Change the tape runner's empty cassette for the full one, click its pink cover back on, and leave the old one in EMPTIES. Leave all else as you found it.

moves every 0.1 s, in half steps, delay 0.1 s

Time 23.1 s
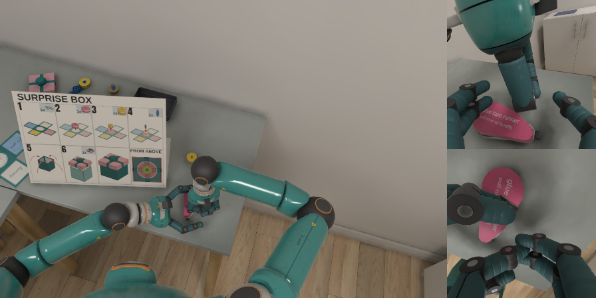C558 R502763358501600495596500528000t500502636i512500639m488496638e572714337 L493758356587541528519525405084t500552646i512450647m488453647e378751306

R500490500t500490509i500508507m500509508 L477490493
Rt500493508i500505505m500508507
Rt500496505i500500502 L502502499500500500500
Rt500498503i500499500m500505503
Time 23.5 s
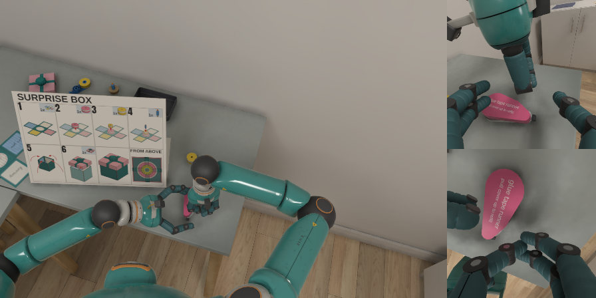C558 R502761358501600496596500528000t500500642i512507646m488499644e572714337 L490756355586544527518524405085t500552646i512450647m488450647e376749306

Rt500497501i500498499m500504502
R500500500i500498499 L500500500
Rm500504502
Rt500491503i500502500m500509503 L484496493499500503500
Rt500477504i500515501m500524504 L463490484498500508500
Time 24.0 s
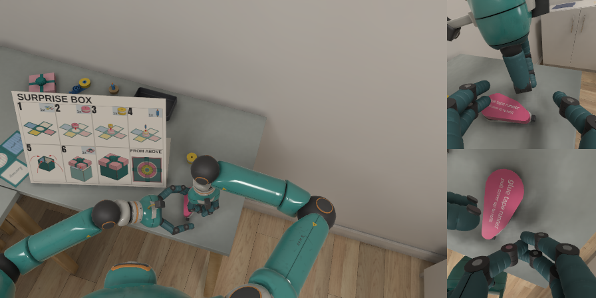C558 R502761358501600496596500528000t500500642i512507646m488499644e572714337 L489756354585545527517524405085t500552646i512450647m488450647e375749306

Rt500464504i500526501m500536504 L446484476495500512500
Rt500463503i500526500m500537504 L437480472495500515500
R495492503500506500500m500523500e497488506 L432478470495500515500
R486480508502516499500t500491499m500510499e490472515 L432478470495502515500
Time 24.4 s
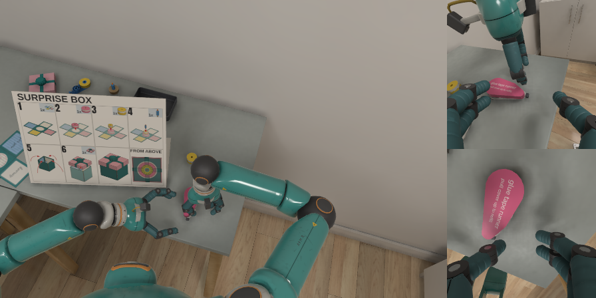C558 R502760358501600496596500526052t500464646i512532647m488534648e572713337 L476752348580554526516523404085t500552646i512450647m488450647e364742304

R478478513502526499500t500498500e483476519 L440482473496502514500
R471484514503530501500m500500499 L450486478497500511500
R471490514503532501500t500501500 L470492488498500508500
R471490514503534501500t500501500e475492517 L489496497
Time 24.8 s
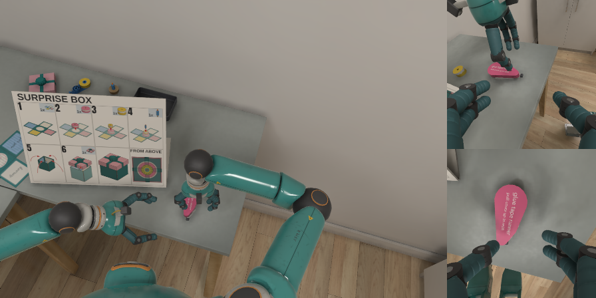C558 R496756361500600498600500505057t500462645i512535647m488537647e567710341 L465749343575561524513522403085t500552646i512450647m488450647e355736302

R474494515503532501500e480480517 L498500501498500501500
R478496513503526501500t500501500e481482516 L500500500
R486498508502516499500t500501500m500499500
R494500501500506500500
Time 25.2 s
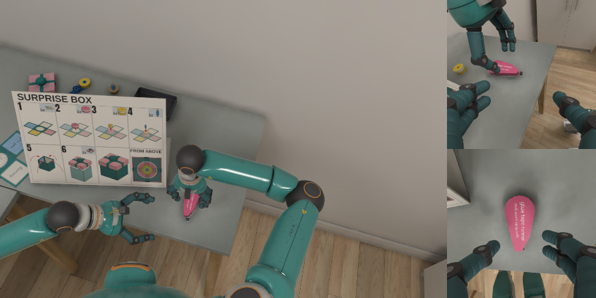C558 R491756363500600500599500485056t500462645i512535647m488536647e563707344 L464749343575562524513521403085t500552646i512450647m488450647e355735302

R498498501t500501500
R500500500
hold
R500518500
R500540500
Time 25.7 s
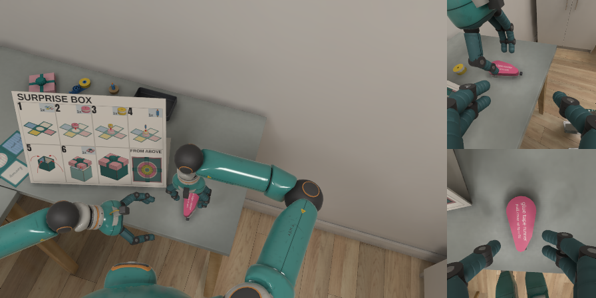C558 R491756364500600500599500485055t500463645i512535647m488536647e563707344 L464749343575562524513521403085t500552646i512450647m488450647e355735302

R500548500
R502546499
R502532499
R500512500
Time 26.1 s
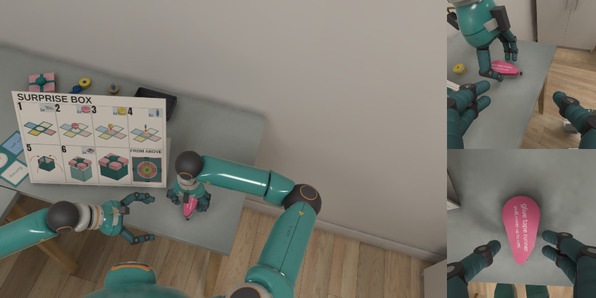C558 R491766363500600500599500485055t500463645i512535647m488536647e563712343 L464749343575562524513521403085t500552646i512450647m488450647e355735302

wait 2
R500500500t500502500i500498500m500498500
Rt500505500i500495500m500495500
Rm500495500
Rt500505500i500495500m500495500
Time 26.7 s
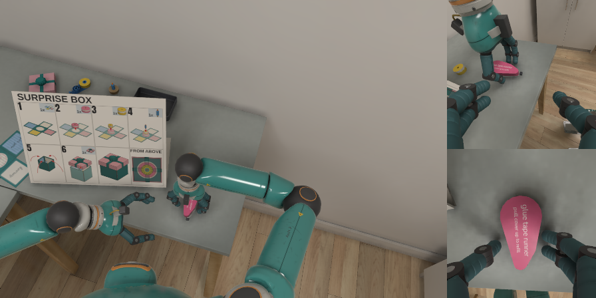C558 R491766364500600500599500485050t500466645i512533647m488533647e563712343 L464749343575562524513521403085t500552646i512450647m488450647e355735302

Rt500505500i500495500m500494500
Rt500505500i500495500m500494500
Rt500505500i500495500m500494500
Rt500505500i500495500m500494500
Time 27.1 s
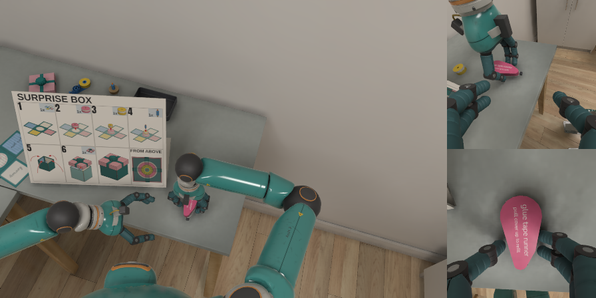C558 R491766364500600500599500485039t500471645i512528647m488527647e563712343 L464749343575562524513521403085t500552646i512450647m488450647e355735302

Rt500505500i500495500m500494500
Rt500501500i500499500m500494500
Rt500499500m500494500
Rm500497500
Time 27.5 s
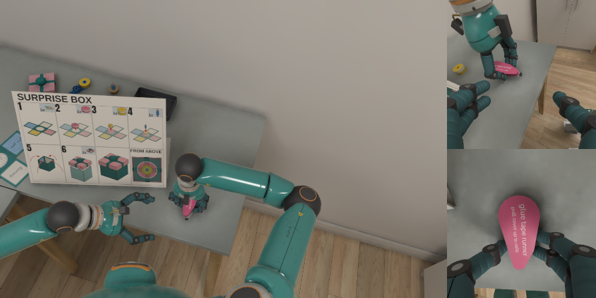C558 R491766364500600500599500485032t500474646i512526647m488521647e563712343 L464749343575562524513521403085t500552646i512450647m488450647e355735302

Rt500512497i500491498m500493498
Rt500526490i500481494m500484493
Rt500537482i500473489m500475488
R500484500t500535482i500472489m500474488
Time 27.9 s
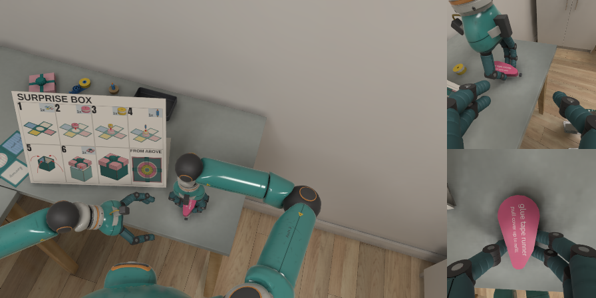C558 R491766364500600500599500485028t500476645i512524647m488519647e563712343 L464749343575562524513521403085t500552646i512450647m488450647e355735302

R500464500i500471488m500474488
R500452500
R500452500
R500466500
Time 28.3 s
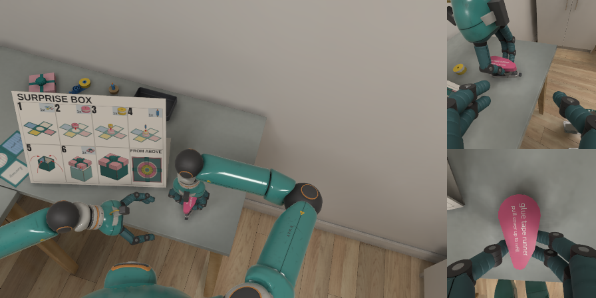C558 R491758363500600500599500485027t500477645i512524646m488519646e563708344 L464749343575562524513521403085t500552646i512450647m488450647e355735302

R500486500
hold
R500500500
R501500502 Lt500498500m500501500
R512496521505500501500 L507502508490492503500t500490495i500509496m500509495
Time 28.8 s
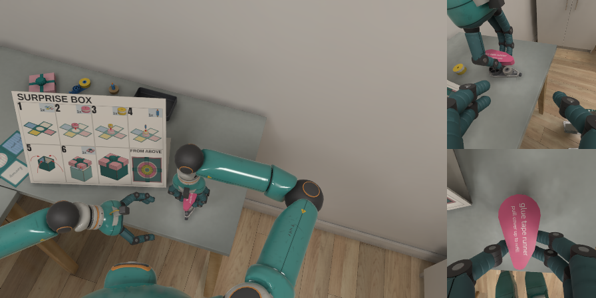C558 R491755363500600500599500485027t500477645i512524646m488519646e563707344 L464749343575562524513521403085t500552646i512450647m488450647e355735302

R530492547513500502500 L516506516474482506500t500488492i500511494m500511493
R549488576521500504500 L529508525459470510500t500490492i500512490m500513489
R561484596529500506500 L535510533451458515500t500493492i500512486m500511487
R567480607536500507500 L537512536447450517500t500496494i500504493m500505493
